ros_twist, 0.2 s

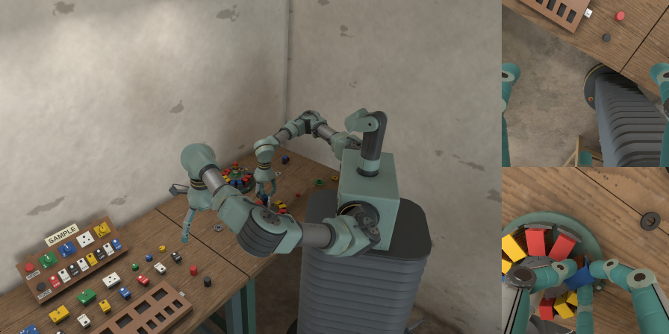R 422 -290 89, -1 2 -100, -47 -88 -2, 18, tips 0 -19 146, 12 7 146, -16 9 146. L 490 262 380, 0 0 -100, 50 -86 0, 142, tips 0 82 147, 71 -41 147, -71 -41 147. Base. Camera 144 1078 1159, 20 -81 -55, -97 -23 -2

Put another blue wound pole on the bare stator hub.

right_twist: {linear: {x: 0.002, y: 0.002, z: -0.020}, angular: {x: 0.07, y: -0.05, z: -0.11}}
right_gripper: {position: 0.003}
right_thumb: {thumb_x: 0.000, thumb_y: 0.000, thumb_z: 0.000}
right_index: {index_x: 0.006, index_y: 0.000, index_z: 0.004}
right_middle: {middle_x: -0.004, middle_y: -0.005, middle_z: 0.000}
left_twist: {linear: {x: 0.000, y: 0.000, z: 0.000}, angular: {x: 0.00, y: 0.00, z: 0.00}}
left_gripper: {position: 0.142}
left_thumb: {thumb_x: 0.000, thumb_y: 0.000, thumb_z: 0.000}
left_index: {index_x: 0.000, index_y: 0.000, index_z: 0.000}
left_middle: {middle_x: 0.000, middle_y: 0.000, middle_z: 0.000}
cmd_vel: {linear: {x: 0.000, y: 0.000}, angular: {z: 0.00}}
